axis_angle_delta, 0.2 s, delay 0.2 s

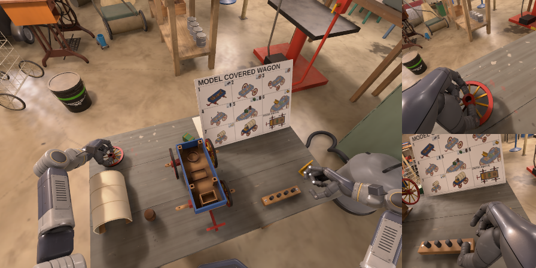R 401 -292 68, 6 76 -64, 100 -9 -1, 20, tips 17 22 107, 17 71 108, 7 43 75, -10 40 66, -22 39 59. L 640 401 31, 0 -41 -91, -100 -3 1, 10, tips 18 -29 107, 18 -63 108, 6 -44 64, -10 -41 57, -21 -41 52. Base. Camera 204 122 731, 57 -10 -81, -16 -99 2

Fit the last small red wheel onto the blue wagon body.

right position: 0.0 0.0 0.0; gripper: 2.0; thumb: -0.1 0.0 0.0; index: 0.0 0.0 0.0; middle: 0.0 0.0 0.0; ring: 0.0 0.0 0.0; little: 0.0 0.0 0.0
left position: 0.2 -1.2 5.5; rotation: -0.14 0.07 0.99 16.6; gripper: 0.0; thumb: -0.1 -0.7 -0.4; index: 0.1 1.0 -0.5; middle: 0.0 -0.1 -0.1; ring: -0.1 -0.1 -0.1; little: 0.0 -0.1 -0.1
base: 0.0 0.0 0.0
